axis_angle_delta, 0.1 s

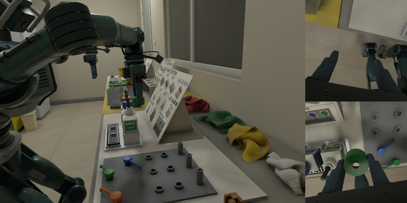R 440 -214 216, 1 -1 -100, -8 -100 1, 41. L 344 286 252, 1 0 -100, -18 -98 0, 65. Base. Camera 241 -903 392, 33 91 -26, 93 -36 -5

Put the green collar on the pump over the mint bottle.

right position: -1.0 4.2 1.9; rotation: 0.01 0.01 1.00 23.5; gripper: 3.6
left position: 0.0 0.0 0.0
